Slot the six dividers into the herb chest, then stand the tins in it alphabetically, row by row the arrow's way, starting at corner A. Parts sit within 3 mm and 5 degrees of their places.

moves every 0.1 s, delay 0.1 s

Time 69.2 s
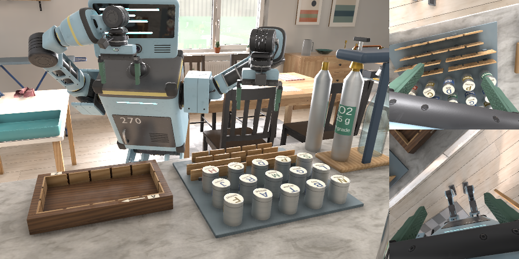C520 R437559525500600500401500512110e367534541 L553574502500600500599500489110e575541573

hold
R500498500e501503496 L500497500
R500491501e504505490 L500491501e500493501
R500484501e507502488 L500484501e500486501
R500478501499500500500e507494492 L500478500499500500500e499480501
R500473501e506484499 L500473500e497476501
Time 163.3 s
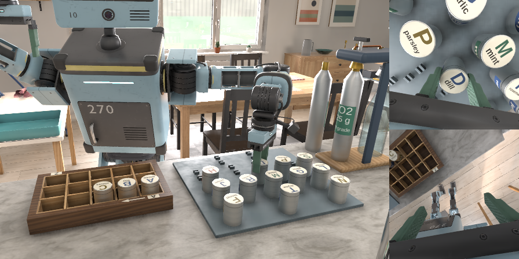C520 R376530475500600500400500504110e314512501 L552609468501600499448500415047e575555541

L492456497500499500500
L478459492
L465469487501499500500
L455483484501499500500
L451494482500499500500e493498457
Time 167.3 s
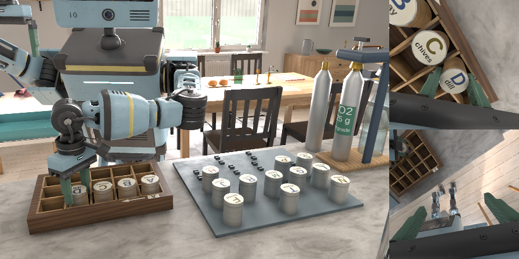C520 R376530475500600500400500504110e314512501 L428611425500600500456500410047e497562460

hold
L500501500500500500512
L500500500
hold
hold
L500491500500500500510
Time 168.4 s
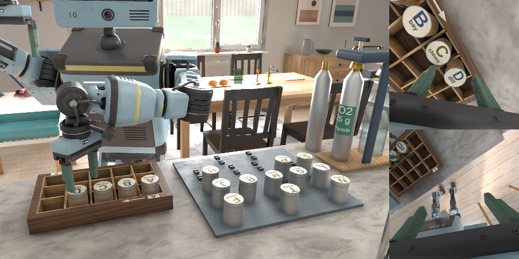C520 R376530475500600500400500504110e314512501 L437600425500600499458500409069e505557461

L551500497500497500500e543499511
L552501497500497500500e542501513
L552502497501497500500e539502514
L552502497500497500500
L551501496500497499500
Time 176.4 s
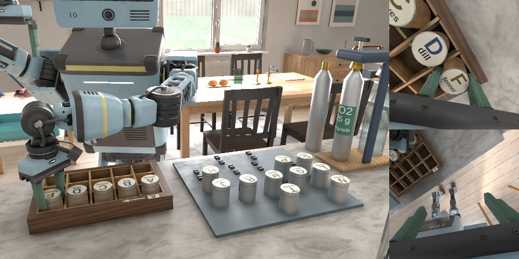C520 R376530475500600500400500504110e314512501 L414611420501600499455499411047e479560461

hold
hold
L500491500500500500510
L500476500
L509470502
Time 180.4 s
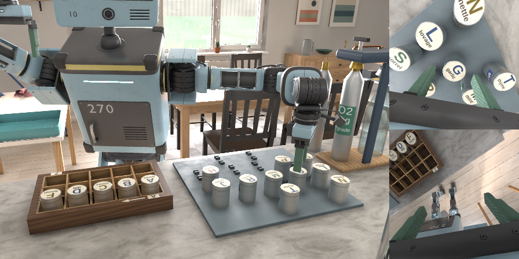C520 R376530475500600500400500504110e314512501 L577602456500600500454500411069e575556532

L498517500
L499521500
L500518500
L500511500
L500505500
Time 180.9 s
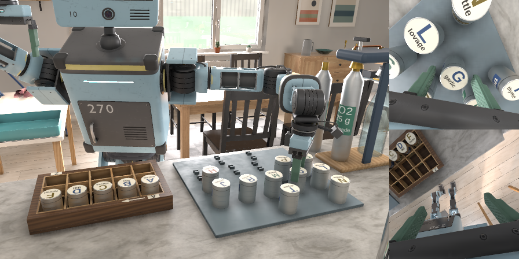C520 R376530475500600500400500504110e314512501 L577611456500600500453500412069e575557533

hold
hold
L500500500500500500470
hold
hold
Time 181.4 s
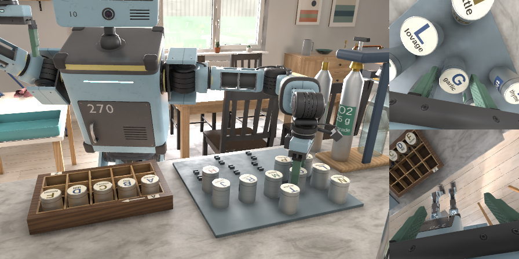C520 R376530475500600500400500504110e314512501 L577612456500600500453500412053e575557533

hold
L500498500
L500491500
L499481500
L496466500
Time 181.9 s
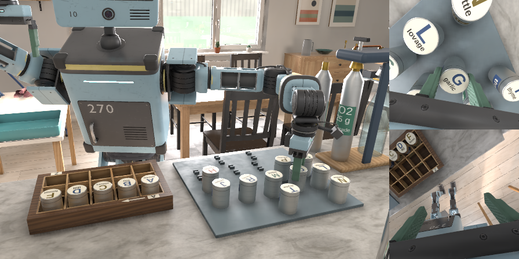C520 R376530475500600500400500504110e314512501 L577608456500600500453500412047e575557533

L491455500500500500490
L476458499
L462468499500499500500
L451483499
L446494499
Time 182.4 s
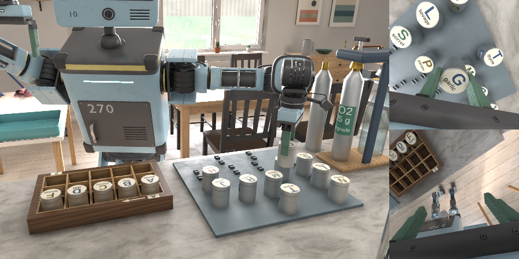C520 R376530475500600500400500504110e314512501 L564590456500600499454500411047e574556530

L444500499e498499484
L444501499e497497481
L444502499e495497478
L445502499
L444501498500499501500
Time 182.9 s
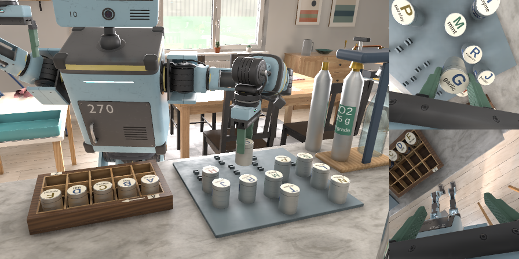C520 R376530475500600500400500504110e314512501 L534590456501600500454500411047e572555521

L444502498
L444501499
L445501499e481497462
L445501499e478496461
L444501499e473496459
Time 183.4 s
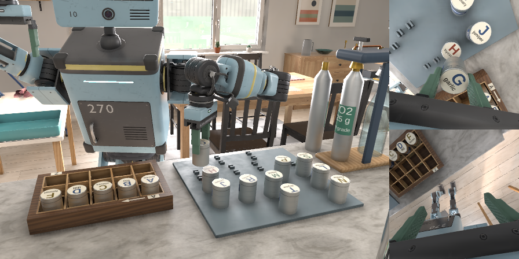C520 R376530475500600500400500504110e314512501 L503590455500600499455500411047e564555502

L444501499500499500500
L445500499
L450501499
L457501499
L470501499
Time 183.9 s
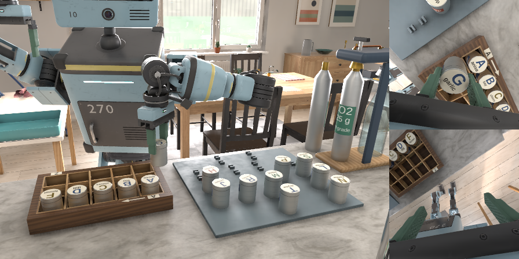C520 R376530475500600500400500504110e314512501 L474591455501600499455500411047e547553480

L482500500
L492500500
hold
hold
L500508500500500501500
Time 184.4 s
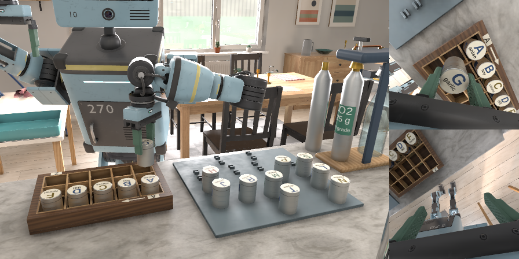C520 R376530475500600500400500504110e314512501 L467591455501600499455500410047e539553475

L500518500e503506502
L501528500
L500534500
L500534501
L500529501
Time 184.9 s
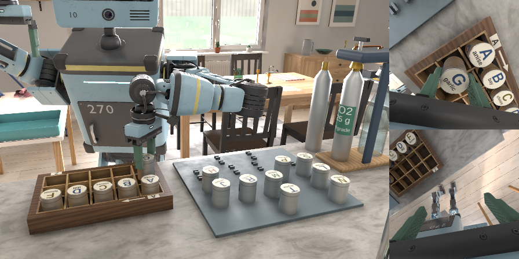C520 R376530475500600500400500504110e314512501 L467604455500600499455500411047e541559476

L500520500
L500512500
hold
L500501500
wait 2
L500501500500500500512
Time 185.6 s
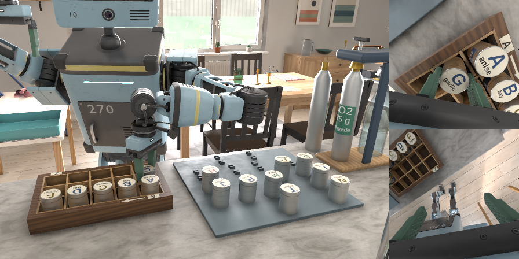C520 R376530475500600500400500504110e314512501 L467612455500600499455499411047e541564476

L500498500500500500522
L500484499
L502470499
L513471500500498500500e510483507
L527480501500496500500
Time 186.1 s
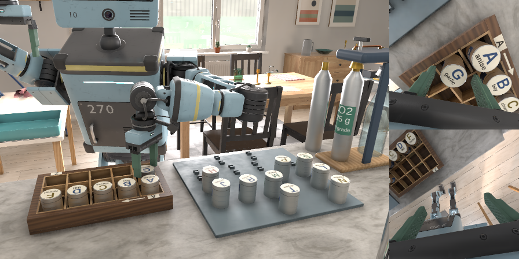C520 R376530475500600500400500504110e314512501 L468604455500600499456499410069e543559477

L539491501501495500500
L545499501501495500500
L547502501500496500500
L547502500500496500500
L547503500500495499500
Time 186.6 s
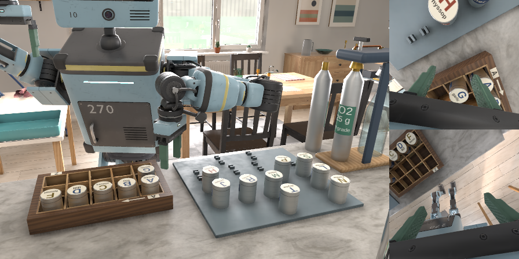C520 R376530475500600500400500504110e314512501 L488600455500600500463500407069e556558490

L546503500500495499500e521496534
L540502500500496500500
L532501501500497500500
L522501501
L513500500
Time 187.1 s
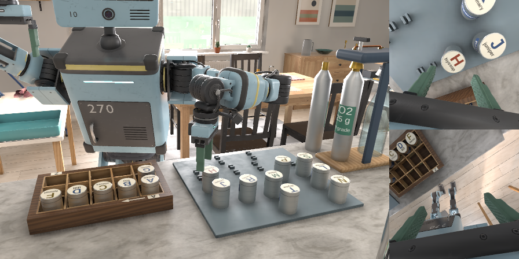C520 R376530475500600500400500504110e314512501 L512602455500600500470500404069e568558508

L506501499500499500500
hold
L500500500
hold
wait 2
L499505500
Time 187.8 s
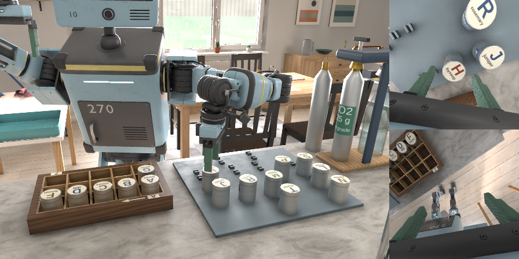C520 R376530475500600500400500504110e314512501 L514602455500600500471500404069e568558509

L498511500500499499500
L498518500
L499521500
L500517500
L500511501
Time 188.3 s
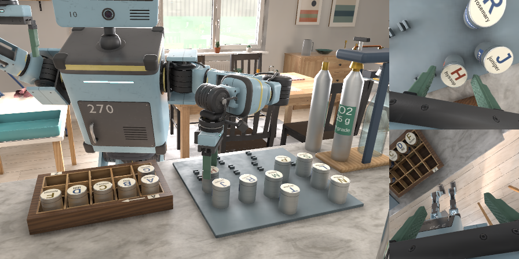C520 R376530475500600500400500504110e314512501 L513610455501600500472500404069e568560509

L500505500
hold
hold
L500500500501500500470
hold
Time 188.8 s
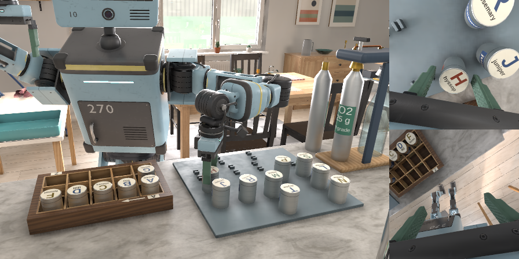C520 R376530475500600500400500504110e314512501 L513612455501600500472500404066e568561509

hold
hold
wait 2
L500499500
L500491500
L499481500
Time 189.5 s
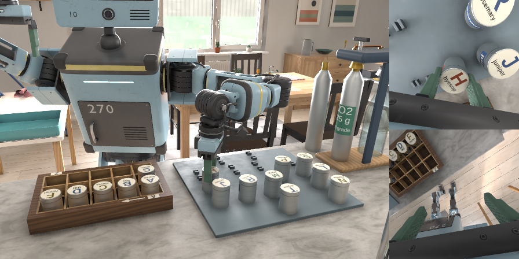C520 R376530475500600500400500504110e314512501 L513611455501600501472501404047e568561509

L496467500499501500500
L490456499500503500500
L475459498500505500500e488486476
L461469496500505500500
L451484495500505500500
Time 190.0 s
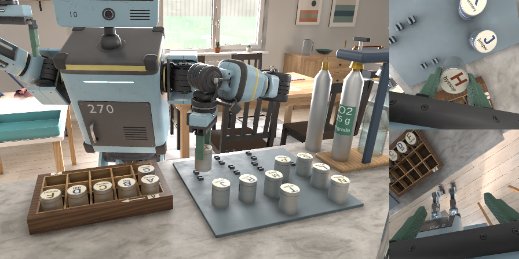C520 R376530475500600500400500504110e314512501 L503591454501600500466500406047e563554499

L446496495500504500500
L444502495500504500500
L444502495500504501500e464495462
L444502495500503501500
L445502495500503501500
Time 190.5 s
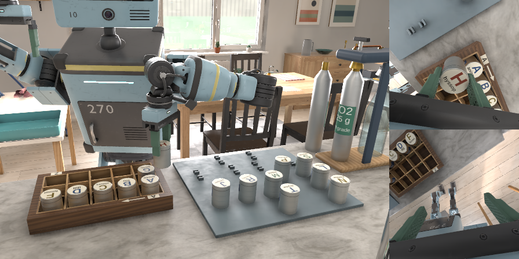C520 R376530475500600500400500504110e314512501 L476590452501600500460500408047e548553481

L450502495500503500500
L457502496500503500500
L470501497
L482500499500501501500
L492500500
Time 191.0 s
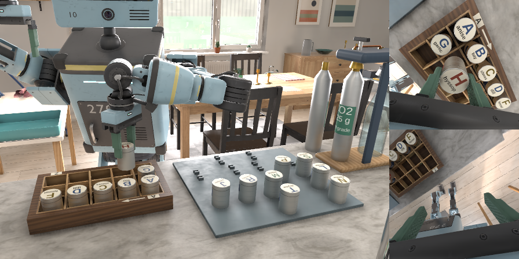C520 R376530475500600500400500504110e314512501 L453591450501600500456500410047e526553467

hold
hold
hold
L500508499499501500500
L500517499
L500527500e502511501
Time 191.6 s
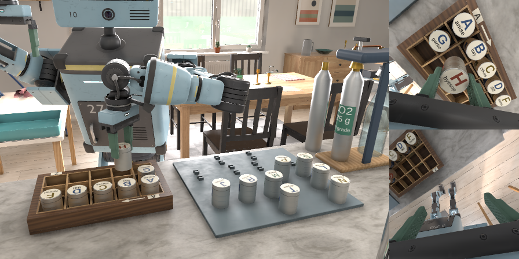C520 R376530475500600500400500504110e314512501 L452593450500600499455500411047e526553467

L500533500e502513501
L500533500
L500528500
L500519500
L500512500
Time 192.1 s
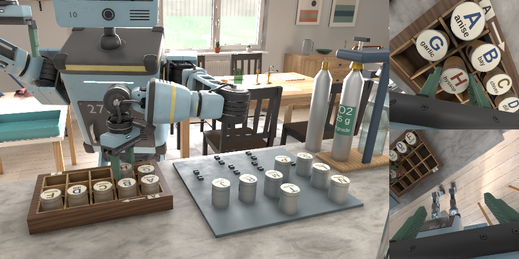C520 R376530475500600500400500504110e314512501 L452609450500600499455499411047e527561468

hold
L500501500
hold
hold
L500501500500500500512
L500500500
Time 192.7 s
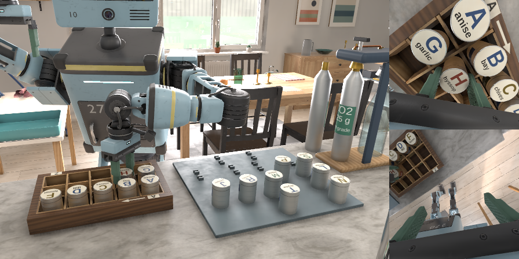C520 R376530475500600500400500504110e314512501 L452612450500600499455499411055e527563468

hold
hold
L500491500500500500510
L500477500
L509470498500498500500
